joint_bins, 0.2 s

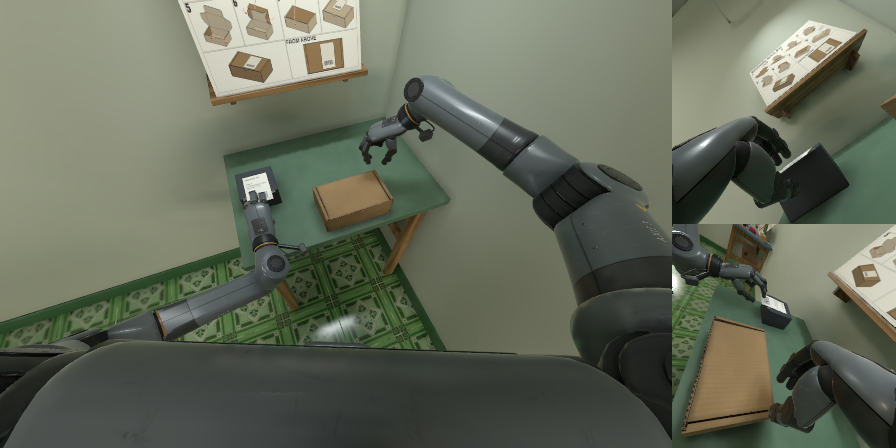R joints 61 41 -55 72 97 -64 -47, 660 -103 947, -1 -1 -100, 20 98 -1, 30, tips 17 23 124, 26 70 125, 6 70 124, -13 40 67. L joints 5 44 -56 96 -70 -76 119, 529 234 878, 76 32 -56, -52 -23 -83, 31, tips 17 -23 124, 26 -70 125, 6 -70 125, -13 -40 67. Torso joints 706. Base. Head 2 58. Camera 119 2 1446, 53 2 -85, 3 -100 0

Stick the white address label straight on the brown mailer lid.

128 128 128 128 128 128 128 81 128 128 128 128 128 128 128 128 128 128 128 128 133 127 131 120 131 134 130 81 128 128 128 128 128 128 128 128 128 128 128 128 128 128 128 128 128 128
